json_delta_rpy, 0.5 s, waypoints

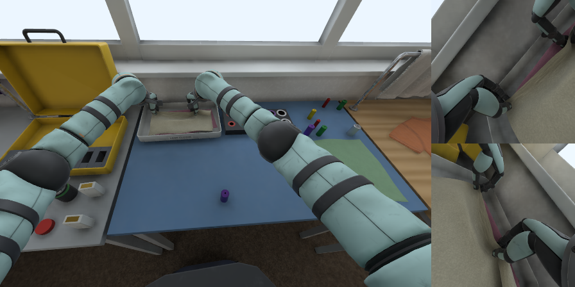R 740 -8 27, 0 0 -100, 88 48 0, 0, tips 13 28 105, 17 41 105, 4 41 105. L 749 150 28, 0 0 -100, -100 10 0, 0, tips 13 -35 103, 18 -47 104, 4 -47 104. Base. Head -8 38. Camera 210 -12 492, 60 -11 -79, -14 -99 4

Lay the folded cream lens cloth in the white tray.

{"right": {"position": {"x": 4.6, "y": -0.1, "z": 0.5}, "grip": 0.23, "thumb": {"thumb_x": 0.2, "thumb_y": -5.5, "thumb_z": -0.2}, "index": {"index_x": 0.1, "index_y": 15.3, "index_z": 0.6}, "middle": {"middle_x": 0.0, "middle_y": 14.4, "middle_z": -0.3}}, "left": {"position": {"x": 4.6, "y": 0.3, "z": 0.9}, "grip": 0.23, "thumb": {"thumb_x": -0.9, "thumb_y": 11.9, "thumb_z": 2.2}, "index": {"index_x": -0.1, "index_y": -8.2, "index_z": 1.1}, "middle": {"middle_x": 0.0, "middle_y": -8.3, "middle_z": 1.0}}, "base": {"forward": 0.0, "left": 0.1, "turn_left": 0.0}, "head": {"pan": -0.1, "tilt": 0.1}}
